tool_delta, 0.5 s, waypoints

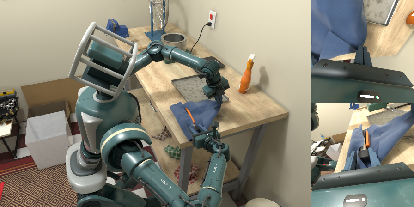R 177 742 773, -33 26 91, 94 0 34, 37. L 305 681 897, 35 93 12, 87 -37 32, 2. Base. Camera 1647, -1 61 79, 100 1 0

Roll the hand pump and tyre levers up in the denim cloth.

R500500500 L500513503500500500501 B500500500
